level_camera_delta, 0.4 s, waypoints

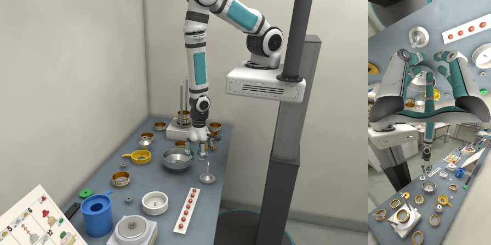R 67 603 993, 0 100 0, -100 0 1, 40, tips 0 -28 147, 26 -8 147, 16 23 147, -16 23 146, -26 -9 147. Base. Camera 749, 0 41 91, 100 -1 0

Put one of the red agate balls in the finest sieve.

R490543430500497500499t500501501i500500500m500500500r499500501l500500500 B500500500
